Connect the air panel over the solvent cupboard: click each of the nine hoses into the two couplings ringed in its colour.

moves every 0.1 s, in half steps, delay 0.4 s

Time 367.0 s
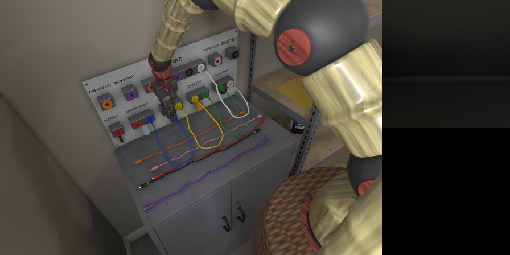C543 R450659449493599514586499551013e501523376

R507496493
hold
hold
R505496497500500500510
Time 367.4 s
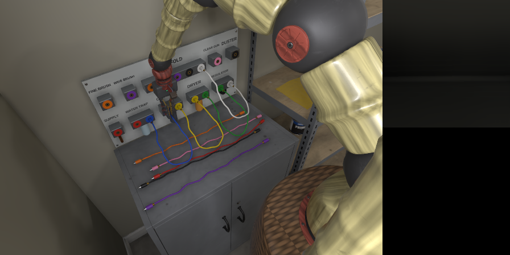C543 R450659449492599514586500551013e502522375

R502498498
R502498500
hold
hold
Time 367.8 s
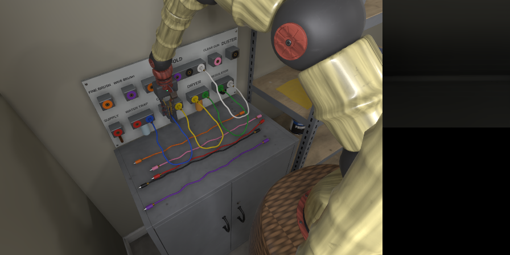C543 R450659449492599514586500551013e503520375

R502494498
R503490496
R505482493
R508470487
